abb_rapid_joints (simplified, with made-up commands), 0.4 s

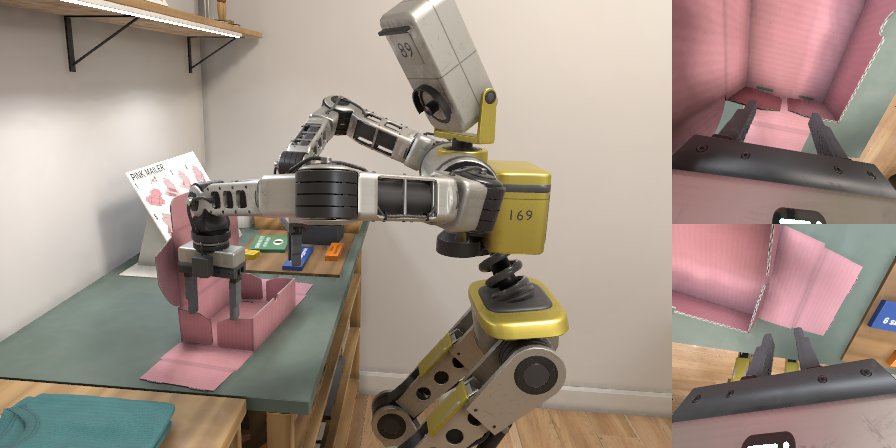R joints 113 21 -114 106 108 -70 59, 389 -46 99, 1 0 -100, 34 -94 0, 29. L joints 102 40 -109 87 100 -79 -59, 504 215 79, 1 -1 -100, -97 22 -1, 73. Torso joints 299. Base. Camera 220 1199 499, 6 -97 -25, -100 -6 1
T_ROB_R: MoveAbsJ [113.3,20.6,-113.8,106.4,107.5,-70.1,58.6], v10, fine, tool0;
T_ROB_R: g_MoveTo 29.4;
T_ROB_L: MoveAbsJ [101.6,40.3,-108.7,86.7,99.7,-78.7,-58.9], v10, fine, tool0;
T_ROB_L: g_MoveTo 73.2;
Set_torso [299.4];
Set_base [0.0,0.0,0.0];

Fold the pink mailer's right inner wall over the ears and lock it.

T_ROB_R: MoveAbsJ [113.7,34.3,-123.2,109.1,103.3,-66.1,71.5], v300, fine, tool0;
T_ROB_R: g_MoveTo 7.6;
T_ROB_L: MoveAbsJ [100.5,39.6,-109.2,85.5,99.7,-78.5,-59.6], v20, fine, tool0;
T_ROB_L: g_MoveTo 73.5;
Set_base [-0.1,0.0,0.0];
